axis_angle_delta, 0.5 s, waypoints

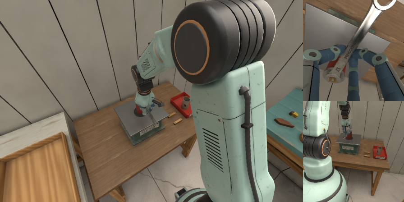R 449 -22 269, 4 -3 -100, 5 100 -3, 9, tips 0 -25 146, 5 3 145, -5 3 145. Base. Camera 43 170 821, 60 -34 -73, -49 -87 0

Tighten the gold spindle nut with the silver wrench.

position: 0.7 2.8 0.1; rotation: 0.01 0.02 -1.00 16.8; gripper: 1.5; thumb: 0.0 2.1 -1.0; index: -2.4 -1.3 -1.9; middle: 2.4 -1.3 -1.9
base: -0.1 0.0 0.0
